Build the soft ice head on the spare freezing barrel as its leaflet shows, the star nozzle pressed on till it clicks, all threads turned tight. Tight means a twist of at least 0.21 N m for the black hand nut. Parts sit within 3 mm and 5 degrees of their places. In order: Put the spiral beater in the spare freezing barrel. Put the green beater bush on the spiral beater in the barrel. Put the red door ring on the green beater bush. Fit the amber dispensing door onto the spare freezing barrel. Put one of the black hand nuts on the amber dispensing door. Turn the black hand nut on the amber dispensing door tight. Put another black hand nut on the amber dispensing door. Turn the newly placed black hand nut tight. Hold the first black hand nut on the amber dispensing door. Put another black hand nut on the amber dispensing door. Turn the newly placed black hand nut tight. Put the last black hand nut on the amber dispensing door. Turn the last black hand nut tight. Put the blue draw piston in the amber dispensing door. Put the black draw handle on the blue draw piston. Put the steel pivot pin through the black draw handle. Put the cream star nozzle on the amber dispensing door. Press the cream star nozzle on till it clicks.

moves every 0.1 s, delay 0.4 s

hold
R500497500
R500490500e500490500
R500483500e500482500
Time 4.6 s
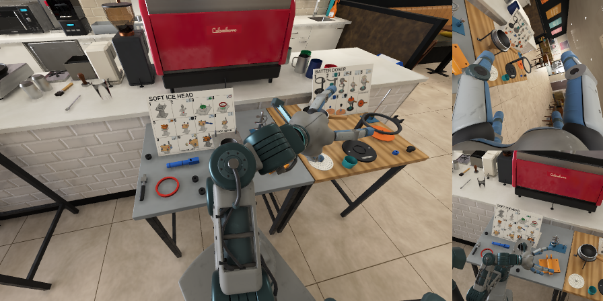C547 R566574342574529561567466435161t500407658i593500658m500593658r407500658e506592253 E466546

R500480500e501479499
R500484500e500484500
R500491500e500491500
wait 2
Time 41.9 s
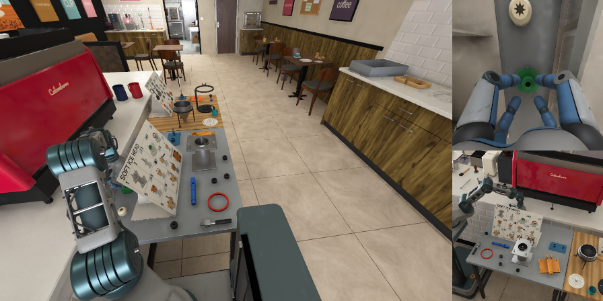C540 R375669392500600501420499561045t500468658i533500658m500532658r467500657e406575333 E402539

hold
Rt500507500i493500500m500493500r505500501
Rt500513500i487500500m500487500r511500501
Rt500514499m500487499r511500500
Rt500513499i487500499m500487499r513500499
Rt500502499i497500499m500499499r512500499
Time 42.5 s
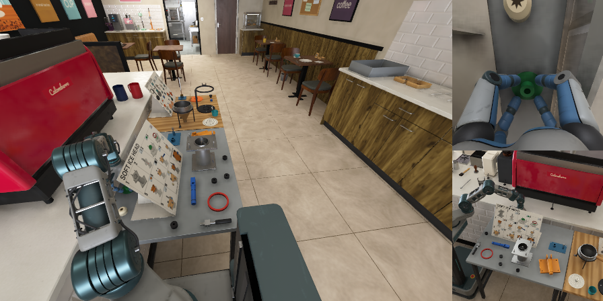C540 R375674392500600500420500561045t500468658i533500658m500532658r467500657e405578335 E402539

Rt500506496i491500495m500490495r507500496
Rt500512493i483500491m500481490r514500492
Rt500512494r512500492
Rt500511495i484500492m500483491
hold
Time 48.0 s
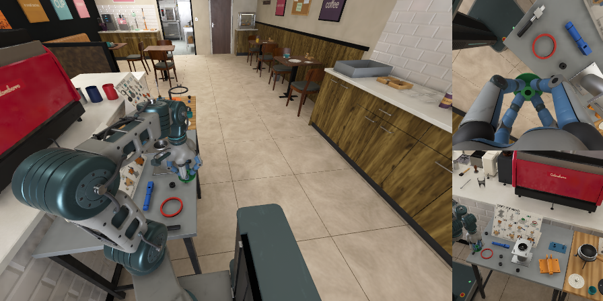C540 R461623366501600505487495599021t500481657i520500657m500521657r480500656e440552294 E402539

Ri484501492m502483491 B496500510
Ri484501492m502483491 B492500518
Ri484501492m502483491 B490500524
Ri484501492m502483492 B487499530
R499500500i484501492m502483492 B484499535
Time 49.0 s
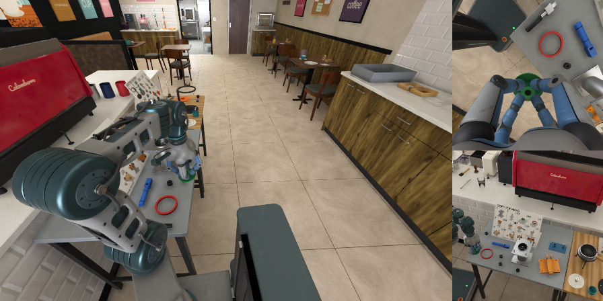C540 R462623366502600505487495599021t500481657i520500657m500521657r480500656e441552294 E402539

R499500499i484501492m503483492 B471498564
Ri484501492m503483492 B469498566
R500500500i484501492m503483491 B467498571
Ri484501492m503483491r511501495 B466497574
Ri484501492m503483491r511501495 B465497577
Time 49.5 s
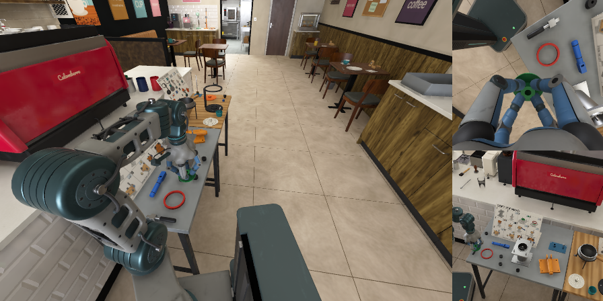C540 R461623366502600505487495599021t500481657i520500657m500521657r480500657e441552294 E402539

Ri484501492m503483492r511501495 B464497578
Ri484501492m503483492r511501495 B464497579
Ri484501492m503483492 B463497582
Ri484501492m503483491 B462497583
Ri484501492m503483491 B462497584
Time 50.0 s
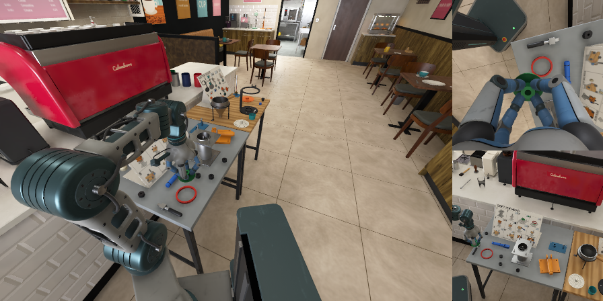C540 R461623366502600505487495599021t500481657i520500657m500521657r480500657e441552294 E402539

Ri484501492m503483491 B462496584
Ri484501492m503483492 B463496583
Ri484501492m503483492 B463497580
Ri484501492m503483492 B463497578
Ri484501492m503483491 B464497579
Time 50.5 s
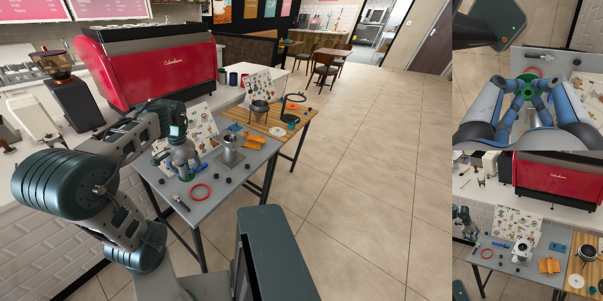C540 R461623366502600505487495599021t500481657i520500657m500521657r480500657e440552294 E402539

Ri484501492m503483491 B466497577
Ri484501492m503483491r510501495 B467497573
Rm503483491r510501495 B468497570
Rm503483491r510501495 B469497567
Rm503483491 B471497563
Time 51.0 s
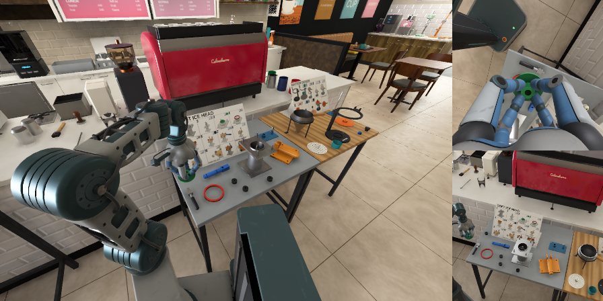C540 R461623366502600505487495599021t500481657i520500657m500521657r480500657e440552294 E402539

Rm503483491 B473497558
Rt501511495i483501491m503482491r511501495 B475498553
Ri483501491m503482491r511501495 B477498547
Rm503481491 B480498543
Rm503481491 B482498539
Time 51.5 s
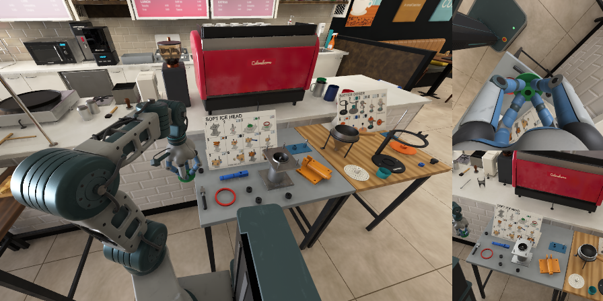C540 R461623366502600505487495599021t500481657i520500657m500521657r480500656e440552294 E402539

R500500500i482501491m503481491 B484498533
Ri482501491m503481491 B487499527
Ri482501491m503481491 B490499521
Rm503481490r512501494 B493499517
R501499500t501512494i482501490m503481490r512501494 B495499512
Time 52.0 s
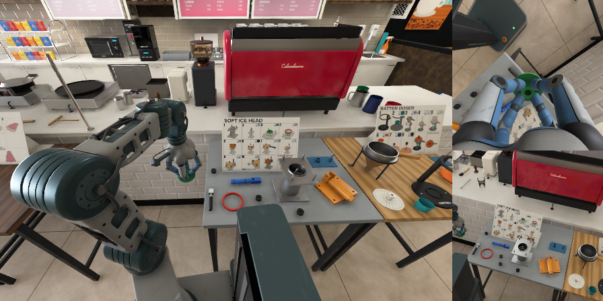C540 R461623366502600505487495599021t500481657i520500657m500521657r480500656e441552294 E402539

Rt501512494i481501490m503480489r513501494 B497499507
Rt501512494i481501490m503480489 B497499503
Rt501512494i481501490m503480489r513501494 B491499502
R500500500t501512494i481501490m503480489r513501494 B482499501
Rt501512494i481501490m503480489r513501494 B474499496
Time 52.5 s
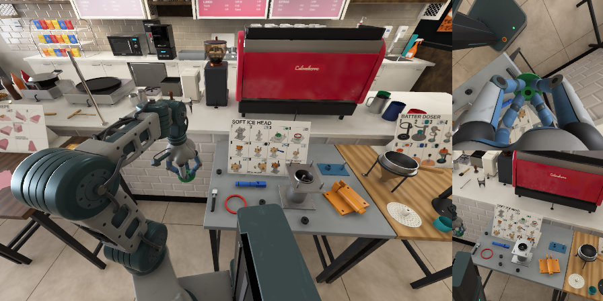C540 R462623366502600505487495599021t500481657i520500657m500521657r480500656e441552294 E402539

Rt501512494i481501490m503480489r513501494 B466499490
Rt501512494i481501490m503480489r513501494 B458500489
Rt501512494i481501490m503480489r513501494 B451500488
Rt501512494i481501490m503480489r513501494 B445501489
Rt501512494i481501490m503480489r513501494 B440501490
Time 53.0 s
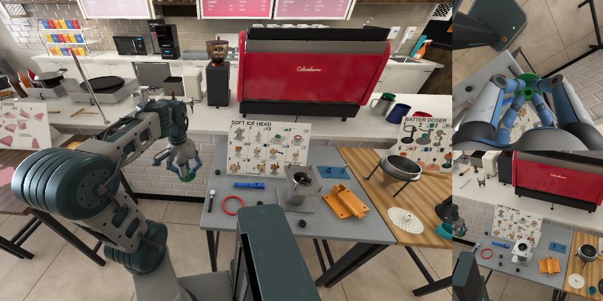C540 R462623366502600505487495599021t500481657i520500657m500520657r480500656e441552294 E402539

Rt501512494i481501490m503480489r513501494 B436502492
Rt501512494i481501490m503480489r513501494 B434502493
Rt501512494i481501490m503480489r513501494 B432502494
Rt501512494i481501490m503480489r513501494 B430502496
Rt501512494i481501490m503480489r513501494 B430502497
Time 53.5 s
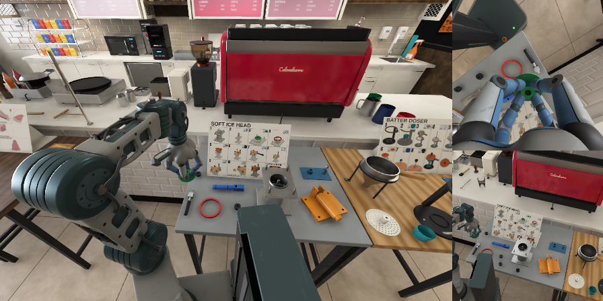C540 R462623366502600505487495599021t500481657i520500657m500520657r480500656e444552294 E402539

Rt501512494i481501490m503480489r513501494 B432502499
Rt501512494i481501490m503480489r513501494 B435502500
Rt501512494i481501490m503480489r513501494 B439502501
Rt501512494i481501490m503480489r513501494 B444501502
Rt501512494i481501490m503480489r513501494 B449501504
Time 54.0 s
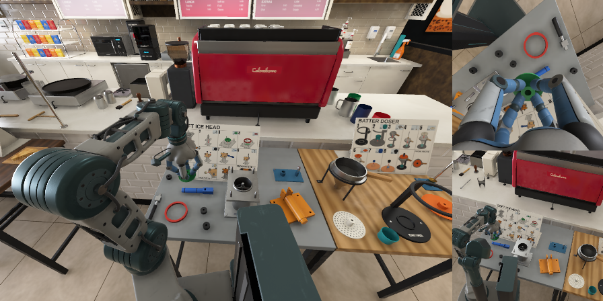C540 R462623366502600505487495599021t500481657i520500657m500520657r480500656e440552294 E402539

Rt501512494m503480489r513501494 B455501503
Rt501512494m503480489r513501494 B462501502
Rt501512494m503480489 B470501502
Rt501512494m503480489 B478501503
Rt501512494m503480489 B487501503
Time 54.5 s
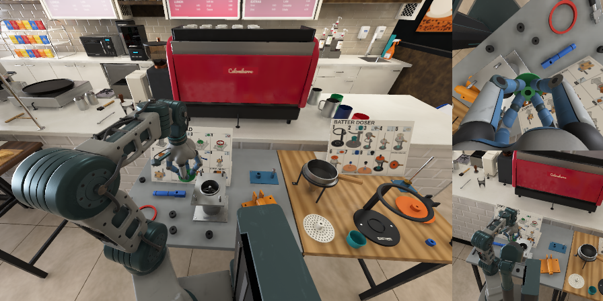C540 R462623366501600505487495599021t500481657i520500657m500520657r480500656e440552294 E402539

Rt501512494m503480489
Rt501512494m503480489
Rt501512494m503479489
Rt501512494m503479489r512501494
Rt501512494m503479489r512501494
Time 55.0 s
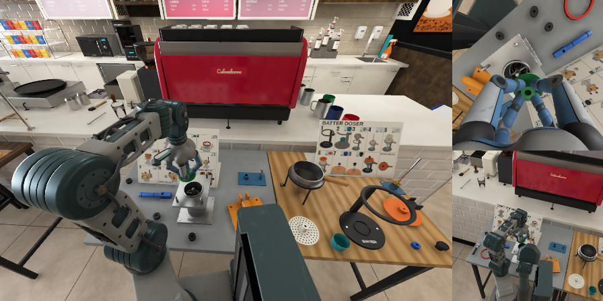C540 R461623366501600505487495599021t500481657i520500657m500520657r480500656e440552294 E402539

Rt501512494m503479489r512501494
Rt501512494i480501489m503479489r512501494
Rt501512494i480501489m503479489r512501494
Rt501512494i480501489m503479489r512501494
Rt501512494m503479489r512501494
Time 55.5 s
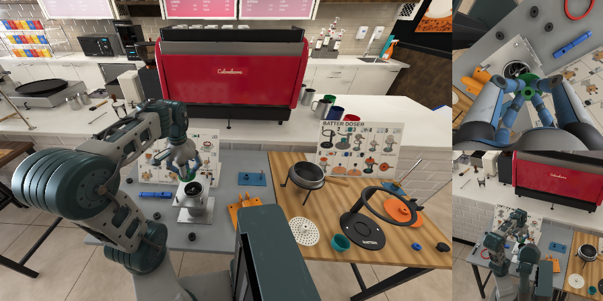C540 R462623366502600505487495599021t500481657i520500657m500520657r480500656e441552294 E402539

Rt501512494m503479489r512501494 B500500500
R505502495500505500500m503479489r512501494
R512506489499513501500m503479489r512501494
R513511487497515502500m503479488r512501494
R510515491496511502500m503479488r512501494
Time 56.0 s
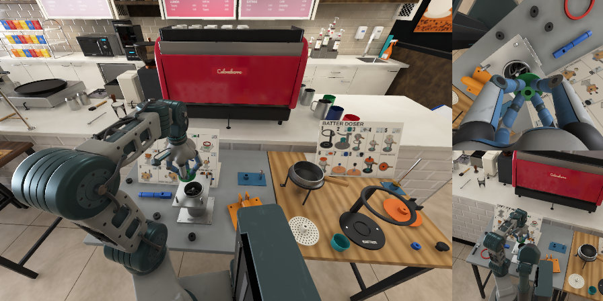C540 R462623366502600505487495599021t500481657i520500657m500520657r480500656e441552294 E402539

R505513495496506501500i480501489m503479488r512501494
Rm503479489r512501494
Rm503479489r512501494
Rm504479489
Rm504479489
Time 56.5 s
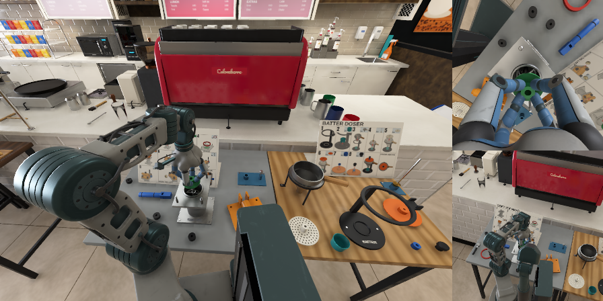C540 R466628362500600501505499600021t500481657i520500657m500520657r480500656e441552294 E402539

R499502500m504479489
R499505500501500500500m504479489
R499510500t501512495m504479489
R500513500t501512495m504479489
R500516500m504479489
R500516500t501512494m504479489
